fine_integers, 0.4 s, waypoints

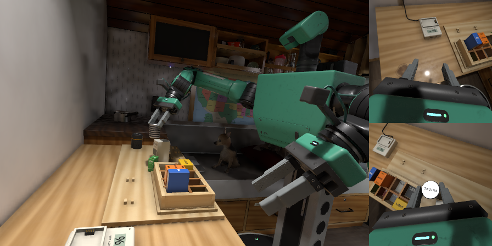R 596 -217 964, 57 25 -78, 40 -92 0, 44. L 573 325 948, 57 -41 -71, -57 -82 1, 60. Camera 833 534 1096, -43 -89 -15, -90 42 10
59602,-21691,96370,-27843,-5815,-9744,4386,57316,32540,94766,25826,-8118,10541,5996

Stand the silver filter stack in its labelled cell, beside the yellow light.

54073,-7658,94142,-25807,-9749,-9044,3279,57344,32576,94752,25822,-8119,10540,5996
